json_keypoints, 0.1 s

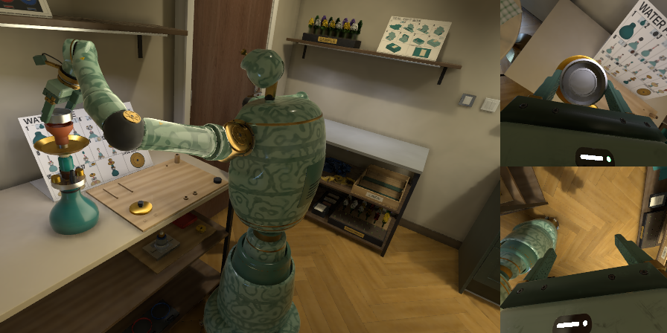R 191 -568 175, 0 0 -100, 0 -100 0, 110. L 521 513 402, 46 19 -87, 39 -92 1, 77. Base. Camera -384 918 716, 44 -78 -44, -83 -54 13
{"right": {"points": [191.6, -568.2, 294.9, 191.5, -503.2, 174.9, 191.5, -633.2, 174.9]}, "left": {"points": [466.1, 490.4, 506.3, 540.2, 467.9, 402.6, 502.6, 557.8, 402.0]}, "base": [0.0, 0.0, 0.000]}

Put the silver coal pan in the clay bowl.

{"right": {"points": [191.7, -568.3, 294.8, 191.6, -503.3, 174.8, 191.6, -633.3, 174.8]}, "left": {"points": [465.8, 489.6, 504.8, 538.0, 471.9, 401.0, 504.4, 552.3, 400.5]}, "base": [0.1, -0.2, 0.000]}
